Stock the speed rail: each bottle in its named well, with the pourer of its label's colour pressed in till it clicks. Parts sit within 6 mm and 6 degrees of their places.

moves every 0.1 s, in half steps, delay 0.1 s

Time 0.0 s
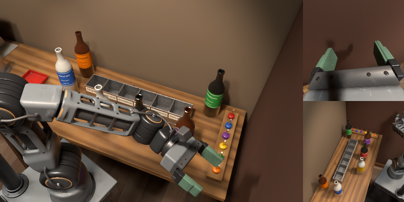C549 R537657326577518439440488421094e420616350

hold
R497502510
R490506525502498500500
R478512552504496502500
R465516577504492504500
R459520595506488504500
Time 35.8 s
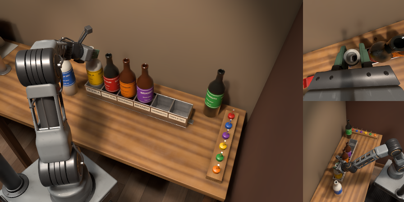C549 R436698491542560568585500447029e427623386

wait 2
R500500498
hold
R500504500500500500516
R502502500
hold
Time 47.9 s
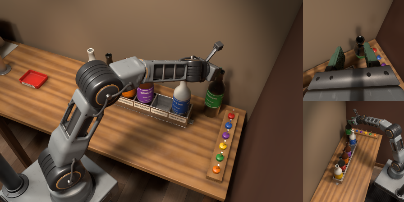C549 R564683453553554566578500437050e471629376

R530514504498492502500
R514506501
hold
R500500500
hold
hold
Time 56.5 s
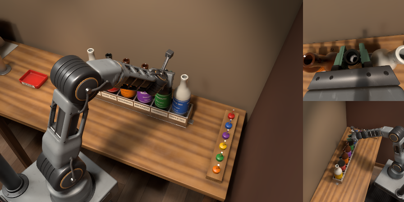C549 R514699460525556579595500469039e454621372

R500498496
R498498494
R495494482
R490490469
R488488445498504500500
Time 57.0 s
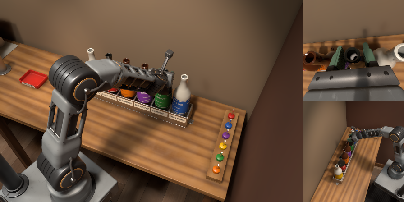C549 R514698457525556579595500469045e452620369

R495488426496508500500
R515494423492518503500
R537502431490528505500
R552508446492534507500
R559510456492536507500
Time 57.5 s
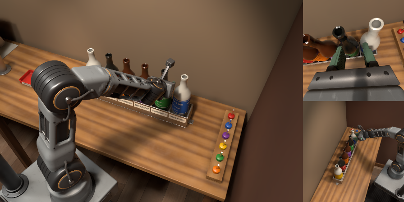C549 R518697439536560571589500455045e446617362

R561512462492536505500
R562512468494536504500
R564514473494536504500
R565518481494536502500
R565520489496536500500
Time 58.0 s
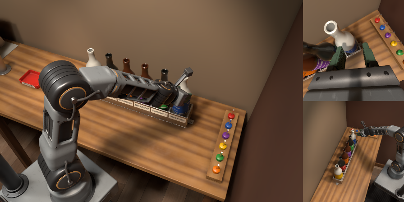C549 R535700431554566552569500428045e453619365

R564522495498538500500
R566526499498538498500
R566530503498536496500
R567532505500536494500
R564536503502536494500
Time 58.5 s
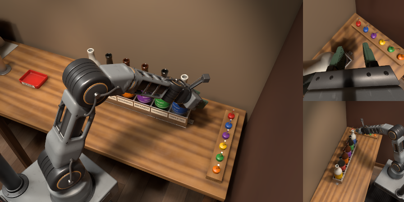C549 R552707430570565530541498409045e465626375

R564542503501536492500
R567548505501536490500
R567554505501534488500
R564558503503532486500
R556554500503528488500
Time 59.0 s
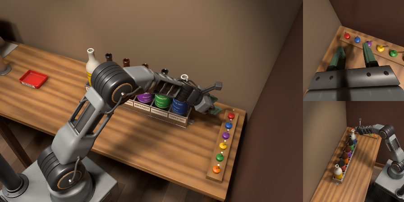C549 R570719431581558506509497400045e479641387

R544546501503522490500
R530532500501514492500
R518520501500508494500
R508508501500504496500
hold
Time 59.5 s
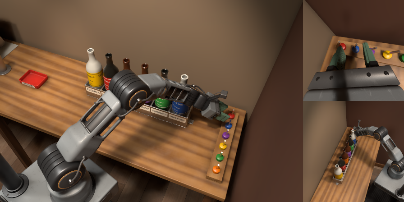C549 R580728432586551494494499400045e485652392

hold
R498504500
R498504498500500502500
R497502486500502506500
R494500472501506508500
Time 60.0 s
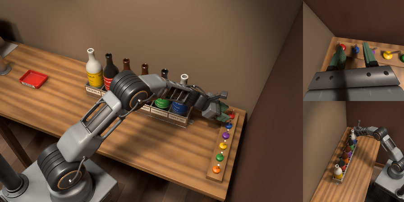C549 R579728431585552494493500400045e485651392

R487498453501508510500
R476502444501506508500
R475502454500504506500
R482502473
R491502491
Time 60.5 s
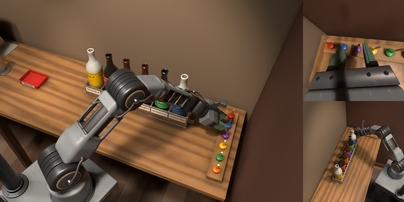C549 R574729419581558490488499401045e483645387

R498502496
hold
R500500500
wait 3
R502500502
hold
hold
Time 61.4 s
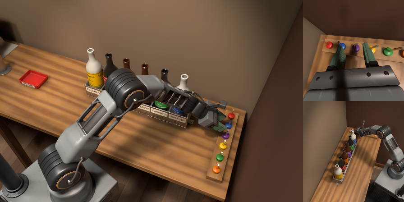C549 R575729419581558490488499401045e483645387

hold
R508512497
R518528497
R528546496500500498500
R534556494
